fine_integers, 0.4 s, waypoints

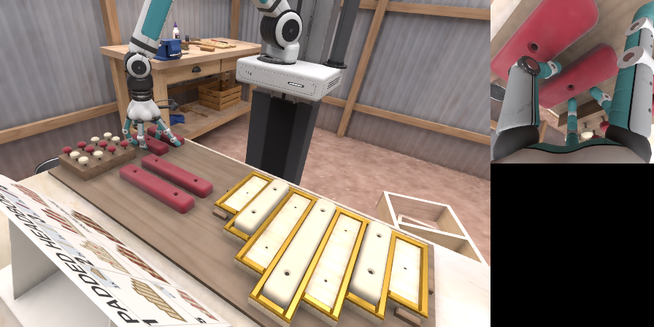R 469 -252 42, 0 0 -100, 100 1 0, 66, tips 0 -41 147, 109 -35 133, 24 34 147, -24 33 147, -112 -37 129. Base. Camera 961 424 474, -73 -41 -54, -54 84 9
46877,-25170,4158,22146,22272,-39,6609,0,-4104,14654,10903,-3530,13270,2424,3364,14691,-2381,3293,14670,-11233,-3675,12945,0,0,0

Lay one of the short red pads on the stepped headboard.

46896,-25178,4206,22135,22261,-34,5447,0,-3496,14654,11346,-3722,12805,2124,2864,14691,-2071,2877,14670,-11258,-3687,12920,-8,-3,-1
